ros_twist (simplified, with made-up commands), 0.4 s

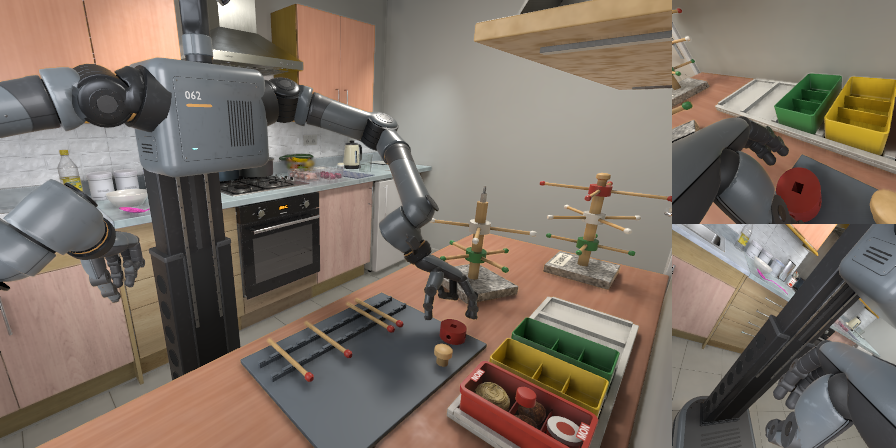R 227 -298 189, -15 12 -98, -76 62 19, 22, tips 17 27 123, 25 66 125, 6 66 124, -13 40 66. L 633 209 63, 28 -30 -91, -69 -72 2, 81, tips 17 2 124, 28 -95 125, 6 -96 125, -13 -40 67. Base. Camera 872 -457 474, -62 72 -30, 76 65 0

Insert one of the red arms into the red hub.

right_twist: {linear: {x: 0.000, y: 0.000, z: 0.000}, angular: {x: 0.00, y: 0.00, z: 0.00}}
right_gripper: {position: 0.022}
right_thumb: {thumb_x: 0.000, thumb_y: 0.000, thumb_z: 0.000}
right_index: {index_x: 0.000, index_y: 0.000, index_z: 0.000}
right_middle: {middle_x: 0.000, middle_y: 0.000, middle_z: 0.000}
right_ring: {ring_x: 0.000, ring_y: 0.000, ring_z: 0.000}
left_twist: {linear: {x: 0.019, y: -0.006, z: -0.041}, angular: {x: 0.02, y: -0.02, z: 0.00}}
left_gripper: {position: 0.065}
left_thumb: {thumb_x: 0.000, thumb_y: -0.015, thumb_z: 0.000}
left_index: {index_x: -0.001, index_y: 0.015, index_z: 0.000}
left_middle: {middle_x: 0.000, middle_y: 0.015, middle_z: 0.000}
left_ring: {ring_x: 0.000, ring_y: 0.000, ring_z: 0.000}
cmd_vel: {linear: {x: 0.000, y: 0.000}, angular: {z: 0.000}}
